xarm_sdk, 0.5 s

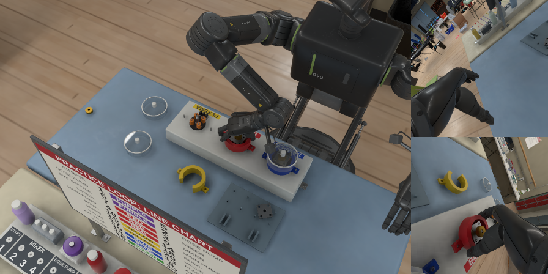R 396 -179 95, -26 -14 -96, 48 -88 0, 84, tips 14 -4 125, 23 98 127, 6 93 125, -10 43 55, -22 41 51. L 439 328 179, 0 0 -100, -100 0 0, 96, tips 15 12 123, 21 -106 124, 4 -106 125, -13 -107 122, -28 -104 102. Base. Camera 1130 148 1200, -50 -31 -81, -53 85 0
right.set_servo_cartesian([395.8, -179.2, 94.7, 179.8, 17.2, 28.5])
right.set_gripper_position(746)
right.move_thumb(14.2, -4.1, 124.9)
right.move_index(23.1, 97.5, 126.8)
right.move_middle(6.2, 92.8, 125.4)
right.move_ring(-9.9, 42.7, 55.5)
right.move_little(-21.8, 41.4, 50.6)
left.set_servo_cartesian([439.0, 328.1, 179.0, 180.0, -0.1, -89.9])
left.set_gripper_position(850)
left.move_thumb(15.1, 12.0, 123.1)
left.move_index(21.1, -105.7, 124.2)
left.move_middle(4.0, -106.2, 125.3)
left.move_ring(-12.5, -106.9, 121.5)
left.move_little(-28.1, -104.4, 102.2)
base.move(0.0, 0.0, 0.0)

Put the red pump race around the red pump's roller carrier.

right.set_servo_cartesian([396.1, -179.0, 99.3, 179.9, 17.1, 28.4])
right.set_gripper_position(613)
right.move_thumb(14.8, 13.6, 126.7)
right.move_index(22.5, 93.1, 127.9)
right.move_middle(5.9, 81.0, 124.5)
right.move_ring(-10.0, 42.9, 55.2)
right.move_little(-21.4, 41.4, 50.6)
left.set_servo_cartesian([438.9, 327.9, 179.1, 179.9, -0.1, -89.9])
base.move(0.1, 0.0, 0.0)
